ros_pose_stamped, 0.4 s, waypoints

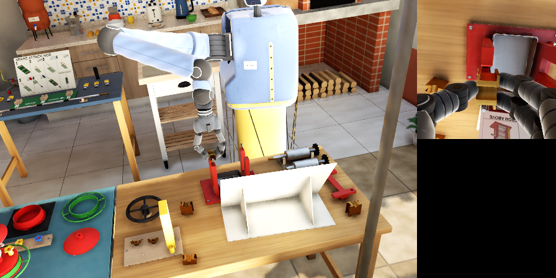R 645 -244 207, 8 3 -100, -26 96 1, 21, tips 0 -22 176, 15 22 177, -15 22 178. Base. Camera 1887 -82 1039, -85 -11 -52, -7 99 -11
pose: {position: {x: 0.6451, y: -0.2441, z: 0.2068}, orientation: {x: -0.133, y: 0.990, z: 0.011, w: 0.044}}
gripper: {position: 0.0215}
thumb: {thumb_x: 0.0000, thumb_y: -0.0221, thumb_z: 0.1758}
index: {index_x: 0.0152, index_y: 0.0221, index_z: 0.1773}
middle: {middle_x: -0.0152, middle_y: 0.0217, middle_z: 0.1780}
base: {forward: 0.0000, left: 0.0000, turn_left: 0.000}

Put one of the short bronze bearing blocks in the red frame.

pose: {position: {x: 0.6434, y: -0.2458, z: 0.1977}, orientation: {x: -0.133, y: 0.990, z: 0.016, w: 0.041}}
gripper: {position: 0.0068}
thumb: {thumb_x: 0.0000, thumb_y: 0.0010, thumb_z: 0.1656}
index: {index_x: 0.0152, index_y: 0.0043, index_z: 0.1710}
middle: {middle_x: -0.0152, middle_y: 0.0027, middle_z: 0.1708}
base: {forward: 0.0000, left: -0.0001, turn_left: 0.000}
